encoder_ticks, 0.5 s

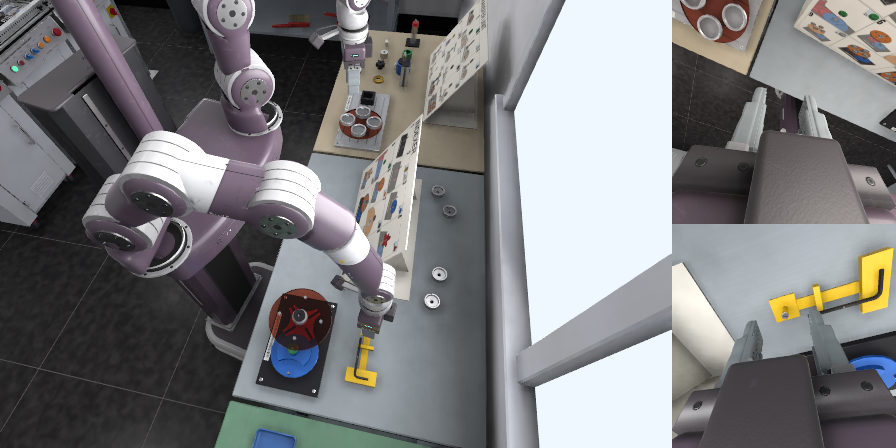R joints -14 46 43 67 0 24 10, 467 -87 872, 1 0 -100, 6 -100 0, 52. L joints 52 -1 18 125 0 38 -26, 228 402 1131, 0 -1 -100, 45 -89 1, 38. Torso joints 825. Base. Camera 520 -375 1737, -23 50 -84, 93 38 -3
1890,2569,2532,2816,2051,2316,2166,52,2639,2038,2255,3470,2053,2478,1756,38,825,0,0,2048

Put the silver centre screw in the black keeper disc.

1891,2654,2524,2758,2050,2296,2166,17,2639,2038,2255,3470,2053,2478,1756,38,825,0,0,2048
